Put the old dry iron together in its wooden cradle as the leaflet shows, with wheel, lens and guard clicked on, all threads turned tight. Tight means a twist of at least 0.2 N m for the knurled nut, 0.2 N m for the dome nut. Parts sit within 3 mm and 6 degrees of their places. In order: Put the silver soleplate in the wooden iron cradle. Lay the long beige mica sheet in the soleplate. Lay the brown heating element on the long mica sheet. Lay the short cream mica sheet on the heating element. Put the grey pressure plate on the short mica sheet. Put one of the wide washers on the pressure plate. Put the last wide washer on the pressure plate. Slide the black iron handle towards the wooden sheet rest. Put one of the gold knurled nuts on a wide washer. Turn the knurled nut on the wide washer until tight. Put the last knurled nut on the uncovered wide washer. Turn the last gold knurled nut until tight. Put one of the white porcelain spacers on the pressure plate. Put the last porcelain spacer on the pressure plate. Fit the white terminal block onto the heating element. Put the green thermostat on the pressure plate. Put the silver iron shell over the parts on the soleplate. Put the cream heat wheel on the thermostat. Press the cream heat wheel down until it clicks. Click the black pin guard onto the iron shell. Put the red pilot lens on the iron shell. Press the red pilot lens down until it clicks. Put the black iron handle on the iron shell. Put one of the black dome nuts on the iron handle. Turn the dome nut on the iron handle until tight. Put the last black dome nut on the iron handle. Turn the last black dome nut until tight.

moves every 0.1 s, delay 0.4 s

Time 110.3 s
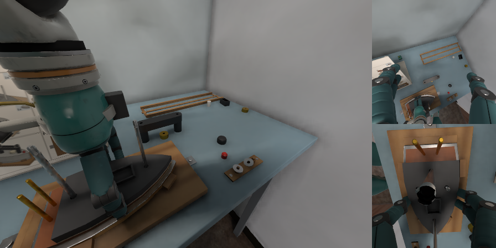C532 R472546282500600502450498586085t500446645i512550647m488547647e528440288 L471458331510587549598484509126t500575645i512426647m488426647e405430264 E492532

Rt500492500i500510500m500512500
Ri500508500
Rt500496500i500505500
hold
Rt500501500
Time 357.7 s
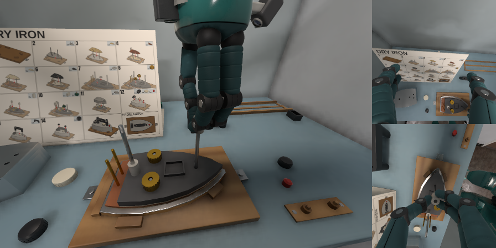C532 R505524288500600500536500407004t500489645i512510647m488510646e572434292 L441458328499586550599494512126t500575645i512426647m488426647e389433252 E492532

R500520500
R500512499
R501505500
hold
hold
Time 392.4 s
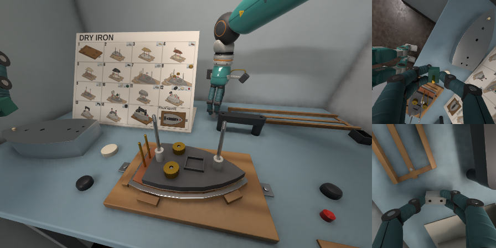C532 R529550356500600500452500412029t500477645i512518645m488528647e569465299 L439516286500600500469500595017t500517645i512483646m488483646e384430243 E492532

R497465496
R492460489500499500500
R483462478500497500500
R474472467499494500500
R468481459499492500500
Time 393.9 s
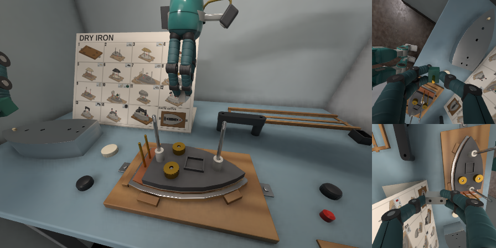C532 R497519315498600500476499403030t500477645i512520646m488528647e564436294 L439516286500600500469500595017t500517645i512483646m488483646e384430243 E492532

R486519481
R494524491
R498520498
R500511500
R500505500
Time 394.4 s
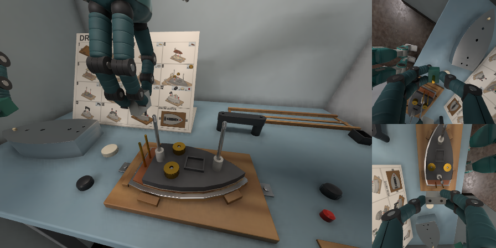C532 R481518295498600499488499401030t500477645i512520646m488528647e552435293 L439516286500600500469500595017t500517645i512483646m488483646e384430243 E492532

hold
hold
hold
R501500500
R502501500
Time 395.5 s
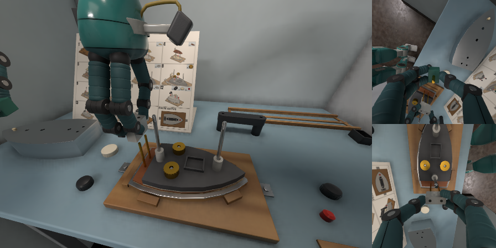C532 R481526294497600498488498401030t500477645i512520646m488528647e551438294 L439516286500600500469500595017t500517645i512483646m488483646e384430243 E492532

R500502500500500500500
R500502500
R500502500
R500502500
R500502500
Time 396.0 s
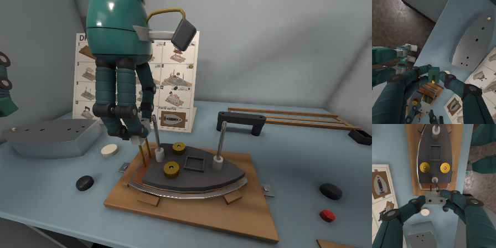C532 R482528294498600497487497401030t500477645i512520646m488528647e552439294 L439516286500600500469500595017t500517645i512483646m488483646e384430243 E492532

R500502500
hold
hold
R500500500i500502500m500485495
hold
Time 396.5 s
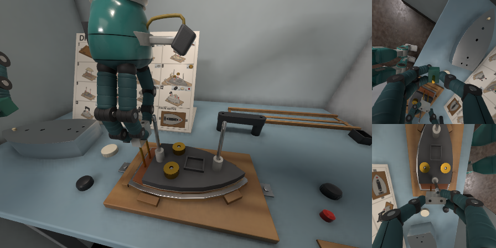C532 R482529294498600497487497401030t500477645i512520646m488528647e551440294 L439516286500600500469500595017t500517645i512483646m488483646e384430243 E492532

hold
R500508500
R500517500
R500525500
R500529499
R500524500
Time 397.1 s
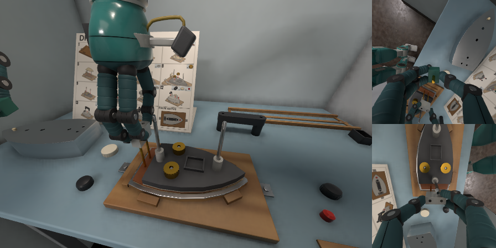C532 R482529294498600497487497401030t500477645i512520645m488528646e551441295 L439516286500600500469500595017t500517645i512483646m488483646e384430243 E492532

R500514500
R500506500e498500500
hold
hold
hold
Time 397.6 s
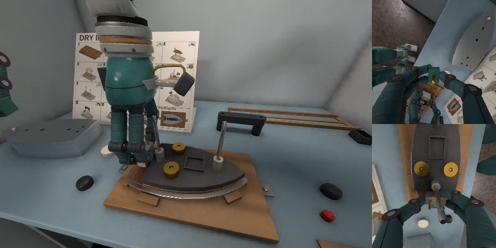C532 R482542294498600497487497401030t500477645i512520645m488528646e548448296 L439516286500600500469500595017t500517645i512483646m488483646e384430243 E492532

Rt500506498i500501501m500488497
Rt500502499m500496499
Rt500499500i500501500m500501500
Rt500498500i500503500m500502500 Li500509497m500511496
Rt500497500i500504500m500503500
Rt500496500i500505500m500504500
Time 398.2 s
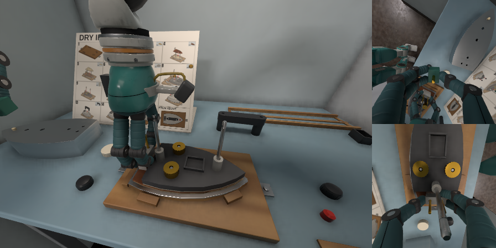C532 R482543294498600497487497401030t500476645i512520646m488528646e548447296 L439516286500600500469500595017t500517645i512483646m488483646e384430243 E492532

Rt500493500i500510500m500506500
Rt500494500m500503500
Rt500495500i500507501m500499500
hold
Rm500498500
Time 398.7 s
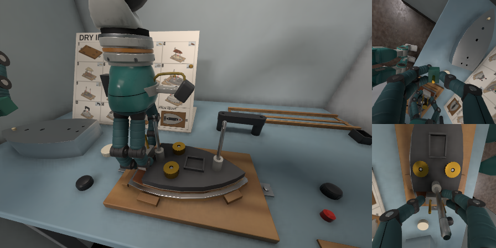C532 R482543294498600497487497401039t500472645i512524646m488532646e548447296 L439516286500600500469500595017t500517645i512483646m488483646e384430243 E492532

hold
R500499500
R500492500
R500484500
R500482500
R500484500
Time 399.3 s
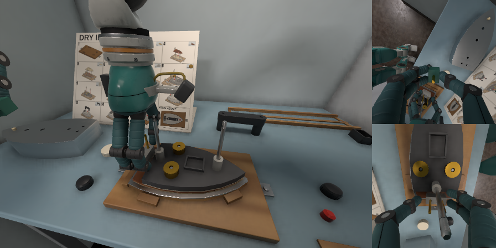C532 R482543294498600497487497401049t500467645i512532647m488533647e548447296 L439516286500600500469500595017t500517645i512483646m488483646e384430243 E492532

R500490500
hold
hold
R500494500 L504500500500501500500
R500486500 L509500500
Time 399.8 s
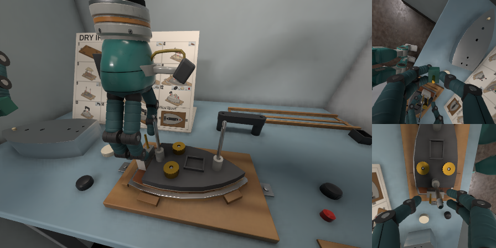C532 R482535294498600497487497401049t500467645i512532647m488533647e550443295 L439516286500600500469500595017t500517645i512483646m488483646e384430243 E492532

R501473501 L517499500500503500500
R503464502 L525499501499505500500
R511465508 L537499501499508501500
R522473514 L546500501499510501500
R534486521 L550499501498512501500e539494532
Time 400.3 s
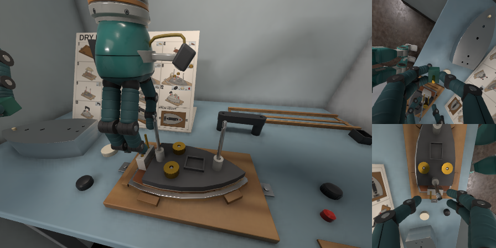C532 R482530294498600497487497401049t500467645i512532647m488533647e552439294 L442516286500600500471500596017t500517645i512483646m488483646e386430246 E492532

R541498525 L550499501498512501500e542494529
R545505528501500499500 L550499502499513500500e543498527
R546506529 L549499501499513500500
R546507528501500499500 L550499501498513501500
R546506528e532504493 L550498502499512501500
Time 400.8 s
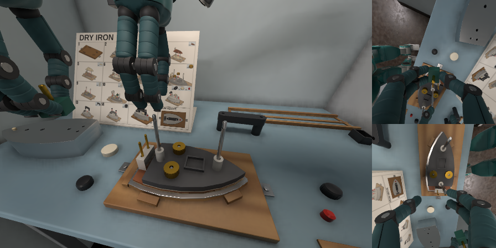C532 R494517301498600497487497401049t500467645i512532647m488533647e567434293 L465515286498600498488502599017t500517645i512483646m488483646e405427262 E492532

R546508528501500499500 L550502501499512501500
R543509526501500499500 L546507500499511501500
R534513521501500499500 L537520501499508500500
R523515515 L525530501500505500500
R511515508 L512535500
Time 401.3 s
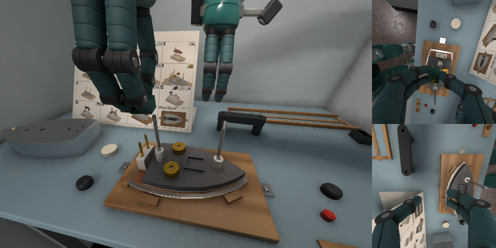C532 R519520317499600499487499401049t500467645i512532647m488533647e586437289 L492515287495600496512505599017t500517645i512483646m488483646e430429273 E492532

R503512502 L504534500
R499506500 L500525500
R499502500 L499516500
L500507500
hold
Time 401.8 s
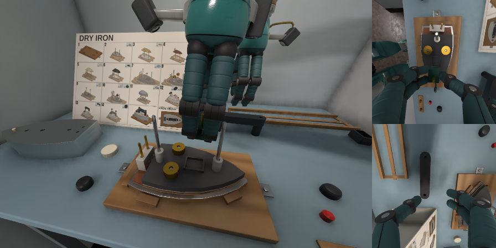C532 R533527325500600499487499401049t500467645i512532647m488533647e592442289 L507529287493600495523506597017t500517645i512483646m488483646e444439279 E492532

hold
hold
L499501500
L499502501
L498504501
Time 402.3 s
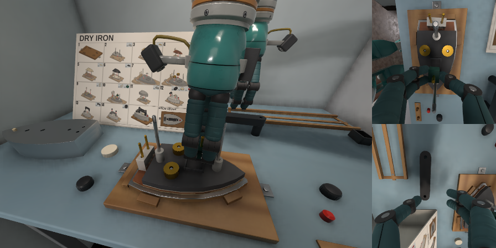C532 R533529325500600500487500401049t500467645i512532647m488533647e592443289 L507535287494600496523506597017t500517645i512483646m488483646e445442280 E492532

L498504501
L498504501
L498504501
L498504501501499501500
L498504501
L498504501
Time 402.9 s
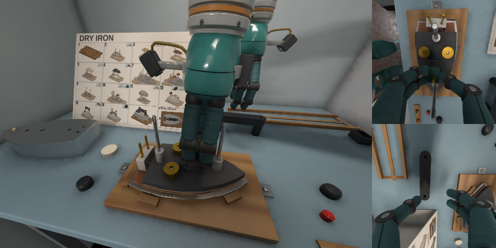C532 R533529325500600500487500401049t500467645i512532647m488533647e592443289 L506537287494600496523506597017t500517645i512483646m488483646e444443280 E492532

L498504501
L498504501
L498504501
L499504500
L499503500
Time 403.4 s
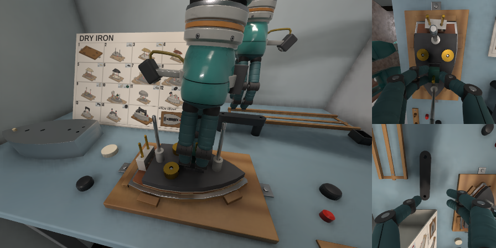C532 R533529325500600500487500401049t500467645i512532647m488533647e592443289 L505539288493600496522505597017t500517645i512483646m488483646e444444280 E492532

L500503500
L500503500e504498500
L500503500e504498500
L500503500e502501501
R500500500 L500500500
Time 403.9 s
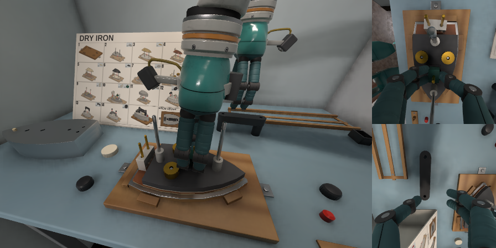C532 R533529325500600500487500401049t500467645i512532647m488533647e592443289 L504541288493600496522505597017t500517645i512483646m488483646e444445281 E492532

hold
hold
hold
hold
hold
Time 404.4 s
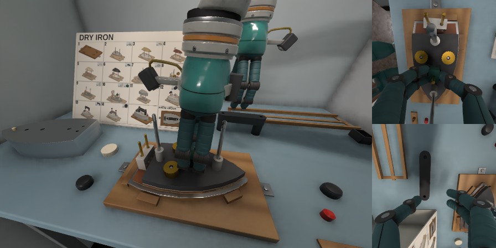C532 R533528325500600500487500401049t500467645i512532647m488533647e592442289 L504541288493600496522505597017t500517645i512483646m488483646e445444281 E492532

hold
L499501501
hold
L499501501
hold
L499501500
L499501499
L500501499500500501500
hold
L501502500
hold
L501501501
L500501501
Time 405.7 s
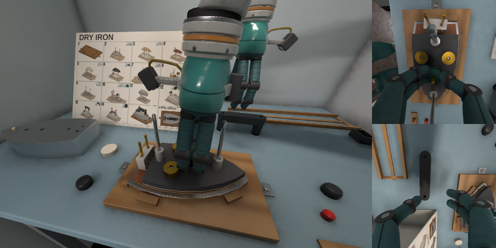C532 R533528325500600500487500401049t500467645i512532647m488533647e592443289 L504541288492600497522505597017t500517645i512483646m488483646e445444281 E492532

L499502501
hold
hold
L499501501
L499500501
